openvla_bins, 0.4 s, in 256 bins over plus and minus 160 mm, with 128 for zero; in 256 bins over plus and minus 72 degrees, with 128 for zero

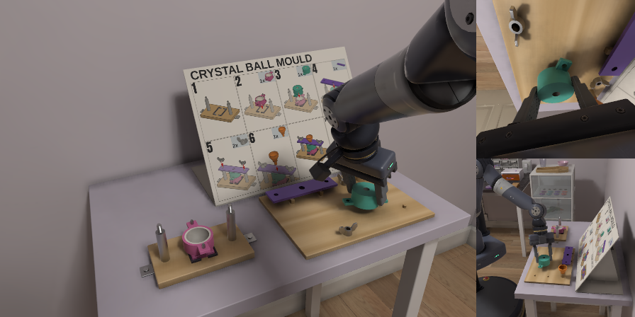R 252 66 701, 35 67 66, -68 -31 66, 53. Camera 450, -5 -88 -47

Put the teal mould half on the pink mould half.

53 119 97 113 78 107 96
